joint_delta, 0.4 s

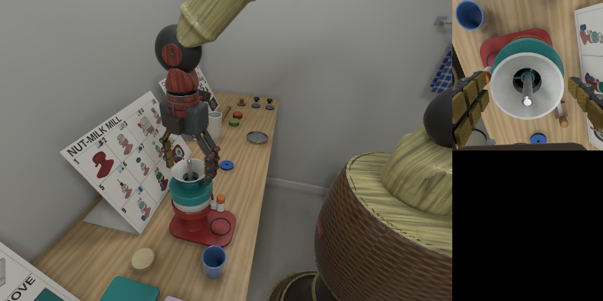R joints -4 12 29 95 0 44 -72, 570 41 212, -1 0 -100, 97 -23 -1, 105. Torso joints 273. Base. Camera 412 451 574, 13 -81 -57, -98 -18 3

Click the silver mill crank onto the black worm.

R502484489502500525498500
